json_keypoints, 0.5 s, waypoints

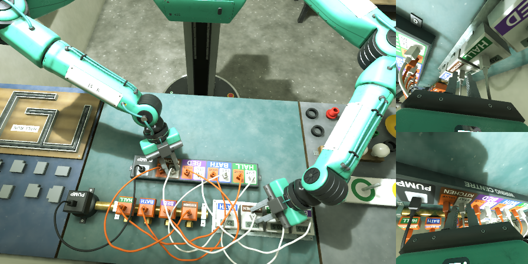R 653 -50 58, 49 28 -83, -50 87 0, 22. L 772 210 68, 25 -53 -81, 91 42 0, 22. Base. Camera 858 50 747, -44 -3 -90, -7 100 0
{"right": {"points": [593.7, -83.4, 156.8, 663.2, -68.3, 57.9, 642.4, -32.0, 57.7]}, "left": {"points": [743.0, 273.7, 165.7, 791.4, 218.7, 68.4, 753.4, 201.2, 68.4]}, "base": [0.0, 0.0, 0.000]}

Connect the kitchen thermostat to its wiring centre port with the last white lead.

{"right": {"points": [554.1, -98.9, 221.3, 623.5, -83.7, 122.4, 602.8, -47.5, 122.2]}, "left": {"points": [690.5, 304.3, 255.9, 738.8, 249.3, 158.6, 700.8, 231.8, 158.6]}, "base": [0.0, -0.1, 0.000]}
